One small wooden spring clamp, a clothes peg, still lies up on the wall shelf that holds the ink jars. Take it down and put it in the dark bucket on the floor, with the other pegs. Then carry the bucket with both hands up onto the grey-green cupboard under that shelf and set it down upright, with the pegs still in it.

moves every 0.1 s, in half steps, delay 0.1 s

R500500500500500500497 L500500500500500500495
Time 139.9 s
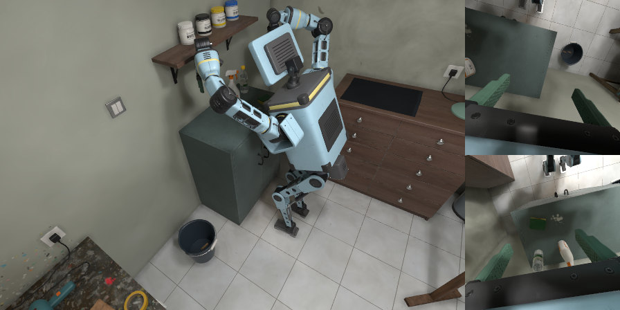C545 R548662635500600500443500418110e621632641 L453661548499600501443500418110e476644484

R504512509 L503494507504496499500
R510530522502498499495 L505484519511492496491
R518550536504496500500 L510474532518486491500
R522564545505494502496 L511468541524482489491
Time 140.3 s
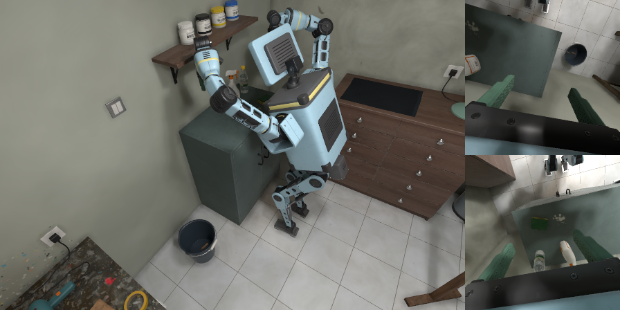C545 R550666638500600501443501418102e623634643 L454659550502600506446506416096e476643485

R526570550504494500500 L513462544527480487500
R526572552506494500495 L511460547529478487492
R526574552506494500500 L511462547529478487500
R526574552504494500496 L511462547527478487491
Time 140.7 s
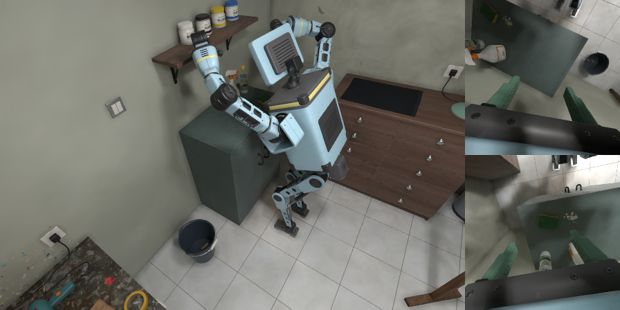C545 R555682649499600506447504415093e630642650 L457651560509596527461528412079e477642488

R526574552504494500500 L511460545527478487500
R526574552506494500495 L511460545529480487491e493506505
R524574553507494502500 L510460543529480487500e488512502
R524574553507494502496 L504464539527478487491e485516501
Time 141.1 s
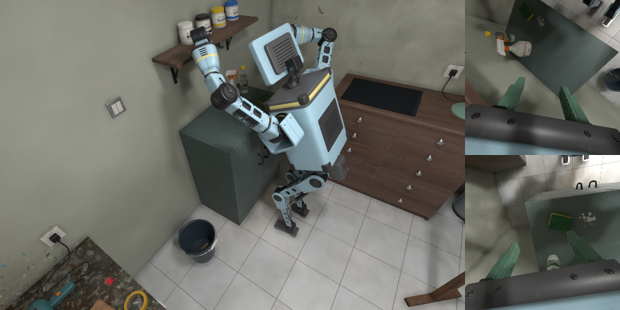C545 R561698661498600509451507413084e637653657 L459642570512587548479549416061e477643489

R526576552506494500500 L503464537527478487500e483520500
R526576552506494500495 L502466533529480487497e480526499
R526574552506494500500 L500468528525478486500e486520497
R526574552506496500496 L496472523519476482500e490512502
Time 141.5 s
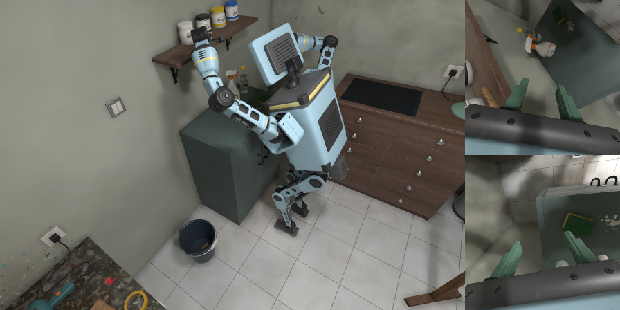C545 R566715673497599513455511411075e643667662 L460634578510574567498567426049e473647490

R526572552506496500500 L497472520513476478500
R526574552504494500495 L494478517507476474500
R526576552505494502500 L492480512505476473500
R526576552507494502496 L488480509505476473500
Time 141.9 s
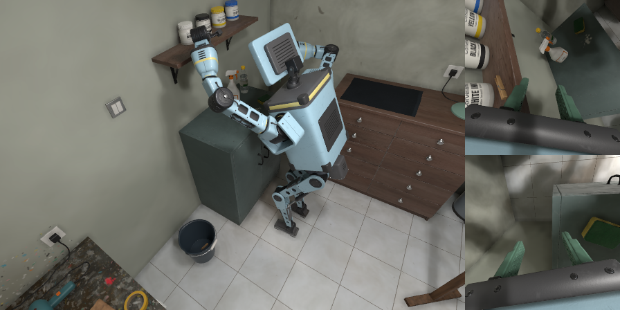C545 R572733686496598517459514410066e651687664 L458628582509566575526571434049e473647491

R524574553506494500500 L487482505505478473500
R524572553506494500495 L485484501504476471500
R526574552506494500500 L485486499504476471500
R526574552506494500496e513558489 L485486499505476473500
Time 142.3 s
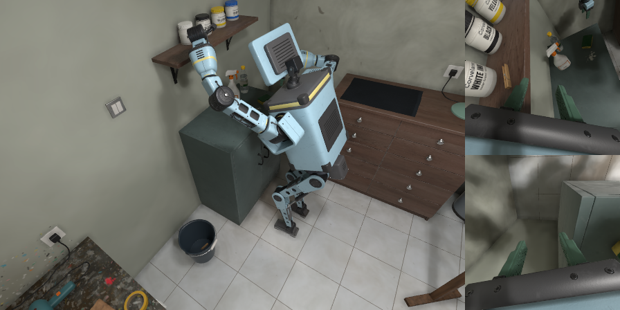C545 R577747696494598521463518409057e654699664 L456625582510562578549565442049e473647492

R527574549506494500500e511542489 L483486500505476473500
R527572549507494502495 L482486498505476473500
R527570543507496502500 L482488498503476473500
R527562532506496500500 L483484500505476473500
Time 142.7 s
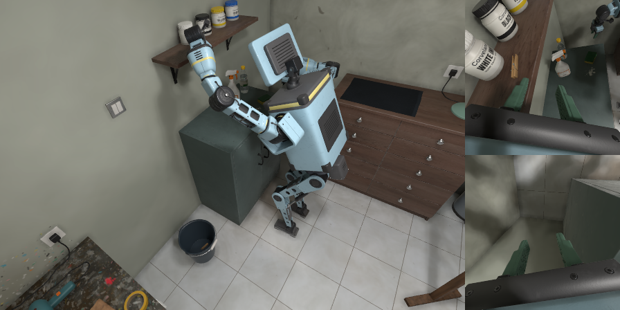C545 R583763707493597525467521408048e656710661 L452622582508557582571554455049e474647492

R530558516507492502500 L483488500504476471500
R531550503510488503500 L482488498504476471500
R533542485513482506500 L482486498503476473500
R534534470514478510497 L482486498503476473500
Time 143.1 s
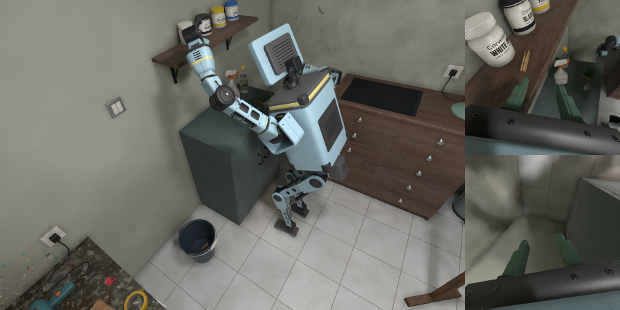C545 R589775710489595530473526407048e661721655 L448619582505553584588537471049e474646492

R538526453516476509500 L483486500505476473500
R540518442516476509500 L482486498505476473500
R539514434516476509500 L482488498505476473500
R538512430514476510500 L482486498505476473500
